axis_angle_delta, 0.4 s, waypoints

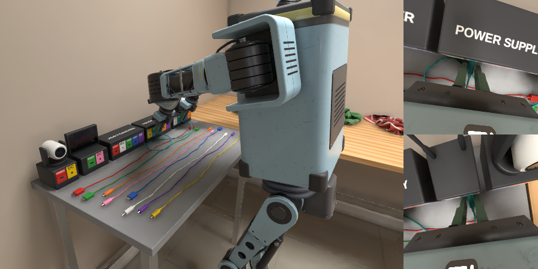R 616 -238 856, 42 5 -91, 12 -99 0, 19. L 593 -23 853, 41 3 -91, 10 -99 1, 19. Base. Camera -228 770 1320, 53 -75 -39, -81 -59 4

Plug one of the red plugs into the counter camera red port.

right position: -0.8 -0.3 1.6; rotation: 0.04 -0.17 -0.98 2.2
left position: -0.9 0.1 1.7; rotation: 0.03 0.05 1.00 1.7
base: 0.0 0.0 0.0
